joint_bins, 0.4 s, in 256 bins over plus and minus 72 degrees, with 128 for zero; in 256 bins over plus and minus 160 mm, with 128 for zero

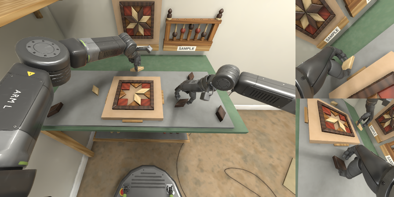R joints 85 60 -88 113 80 -49 5, 467 -179 62, 0 0 -100, 65 76 0, 42, tips 15 18 124, 24 75 126, 6 76 126, -10 40 66, -21 39 59. L joints 102 10 -117 51 88 -45 44, 707 75 83, 0 0 -100, -99 11 0, 31, tips 15 -24 124, 24 -70 126, 6 -70 126, -10 -40 62, -21 -40 56. Torso joints 255. Base. Head 1 47. Camera 109 -1 517, 62 1 -78, 1 -100 0

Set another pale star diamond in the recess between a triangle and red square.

128 128 128 128 128 128 128 113 128 128 128 128 128 128 128 128 128 128 128 128 128 128 128 142 148 122 184 101 118 172 43 128 128 128 128 128 128 128 128 128 128 127 126 127 127 126 128 128 128 128 128 128
